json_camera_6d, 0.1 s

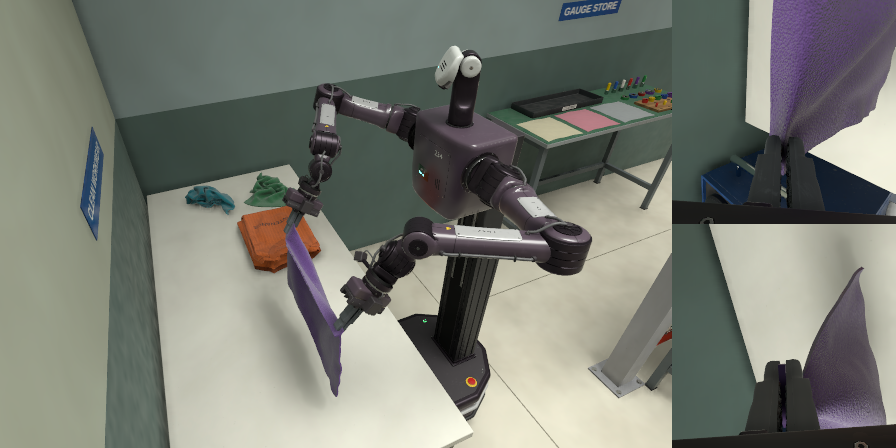R -145 18 1281, -46 86 20, 80 31 52, 3. L 12 237 978, -59 77 25, 71 35 62, 4. Base. Camera 1921, -3 -80 -60
{"right": {"position": [-0.145, 0.018, 1.281], "rotation": [-0.383, -0.398, 0.834, 0.798, 0.311, 0.516], "gripper": 0.003}, "left": {"position": [0.012, 0.237, 0.978], "rotation": [-0.387, -0.542, 0.746, 0.705, 0.347, 0.618], "gripper": 0.004}, "base": [0.000, 0.000, 0.000]}

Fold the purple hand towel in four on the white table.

{"right": {"position": [-0.145, 0.017, 1.281], "rotation": [-0.385, -0.503, 0.774, 0.765, 0.294, 0.572], "gripper": 0.001}, "left": {"position": [0.012, 0.238, 0.978], "rotation": [-0.388, -0.543, 0.745, 0.703, 0.349, 0.620], "gripper": 0.002}, "base": [0.000, 0.000, 0.000]}
